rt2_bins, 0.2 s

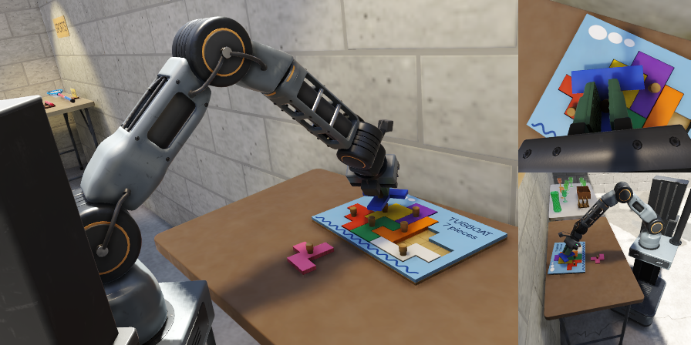R 470 -436 88, 64 -23 -73, -32 -95 1, 13. Base. Camera -474 -359 502, 92 18 -34, 13 -98 -16

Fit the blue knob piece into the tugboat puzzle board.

0 111 120 128 127 129 158 255 128 128 128
